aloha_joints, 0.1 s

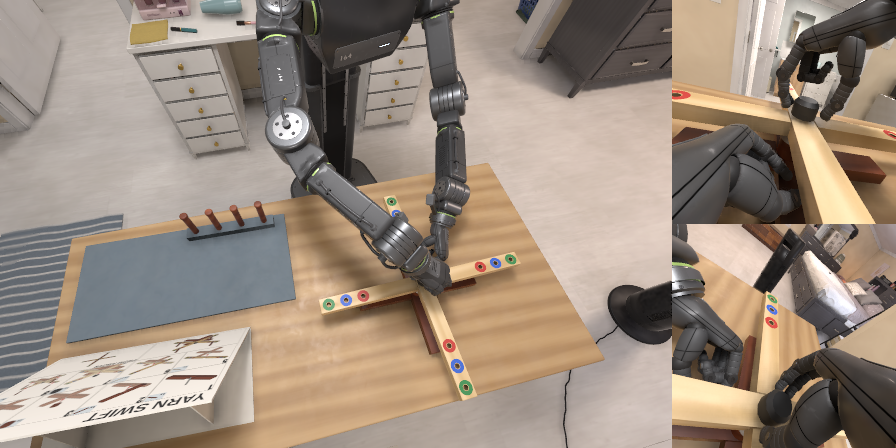R joints 74 23 -74 45 94 -55 -37, 688 -152 95, -1 -1 -100, 64 77 -1, 36, tips 12 15 104, 20 64 105, 5 64 106, -8 34 55, -18 33 50. L joints 41 -1 -44 55 50 -27 41, 632 -123 30, 1 -82 -57, -100 -1 0, 5, tips 13 -27 104, 13 -52 105, 5 -37 62, -8 -34 55, -18 -33 50. Torso joints 738. Base. Camera 798 -442 767, -43 23 -88, 45 89 1
[0.718, -0.015, -0.773, 0.955, 0.869, -0.468, 0.720, 0.06, 0.013, -0.027, 0.104, 0.013, -0.052, 0.105, 0.005, -0.037, 0.062, -0.008, -0.034, 0.055, -0.018, -0.033, 0.050, 1.287, 0.408, -1.295, 0.787, 1.640, -0.962, -0.645, 0.45, 0.012, 0.015, 0.104, 0.020, 0.064, 0.105, 0.005, 0.064, 0.106, -0.008, 0.034, 0.055, -0.018, 0.033, 0.050, 0.738, 0.000, 0.000, 0.000]

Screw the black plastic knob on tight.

[0.719, -0.019, -0.776, 0.941, 0.874, -0.462, 0.711, 0.07, 0.008, -0.026, 0.104, 0.013, -0.053, 0.106, 0.005, -0.037, 0.062, -0.008, -0.034, 0.056, -0.018, -0.033, 0.050, 1.323, 0.242, -1.196, 0.408, 1.776, -1.154, -1.159, 0.38, 0.012, 0.019, 0.104, 0.020, 0.060, 0.105, 0.005, 0.059, 0.106, -0.008, 0.034, 0.055, -0.017, 0.033, 0.050, 0.737, 0.000, 0.000, 0.000]
